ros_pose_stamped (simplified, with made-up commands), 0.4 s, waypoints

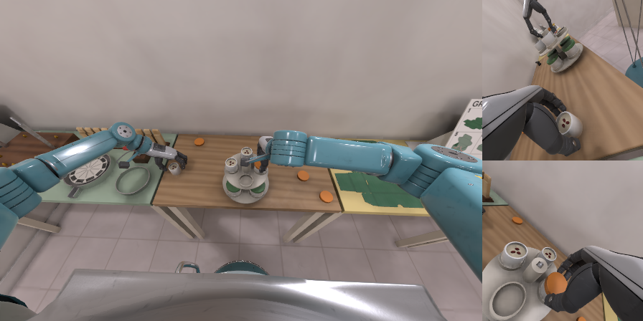R 462 -56 933, 2 6 -100, 100 2 2, 43, tips 19 16 124, 23 75 126, 4 73 125. L 506 299 814, 0 1 -100, -26 97 1, 56, tips 15 -11 124, 22 -83 126, 3 -82 125. Base. Head 2 53. Camera 136 3 1373, 60 2 -80, 4 -100 0
right_pose: {position: {x: 0.4622, y: -0.0562, z: 0.9332}, orientation: {x: -0.698, y: -0.716, z: -0.028, w: 0.012}}
right_gripper: {position: 0.0431}
right_thumb: {thumb_x: 0.0187, thumb_y: 0.0159, thumb_z: 0.1245}
right_index: {index_x: 0.0231, index_y: 0.0748, index_z: 0.1256}
right_middle: {middle_x: 0.0038, middle_y: 0.0731, middle_z: 0.1252}
left_pose: {position: {x: 0.5063, y: 0.2988, z: 0.8144}, orientation: {x: 0.132, y: -0.991, z: -0.003, w: 0.000}}
left_gripper: {position: 0.0562}
left_thumb: {thumb_x: 0.0151, thumb_y: -0.0112, thumb_z: 0.1244}
left_index: {index_x: 0.0215, index_y: -0.0826, index_z: 0.1257}
left_middle: {middle_x: 0.0035, middle_y: -0.0822, middle_z: 0.1248}
base: {forward: 0.0000, left: 0.0000, turn_left: 0.000}
head: {pan: 0.037, tilt: 0.929}

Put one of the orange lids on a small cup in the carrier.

right_pose: {position: {x: 0.4622, y: -0.0545, z: 0.9465}, orientation: {x: -0.694, y: -0.720, z: -0.005, w: 0.002}}
right_gripper: {position: 0.0577}
right_thumb: {thumb_x: 0.0170, thumb_y: 0.0096, thumb_z: 0.1245}
right_index: {index_x: 0.0225, index_y: 0.0837, index_z: 0.1257}
right_middle: {middle_x: 0.0038, middle_y: 0.0819, middle_z: 0.1253}
left_pose: {position: {x: 0.5063, y: 0.2989, z: 0.8145}, orientation: {x: 0.132, y: -0.991, z: -0.003, w: 0.000}}
left_gripper: {position: 0.0563}
left_thumb: {thumb_x: 0.0152, thumb_y: -0.0113, thumb_z: 0.1244}
left_index: {index_x: 0.0214, index_y: -0.0831, index_z: 0.1257}
left_middle: {middle_x: 0.0035, middle_y: -0.0818, middle_z: 0.1248}
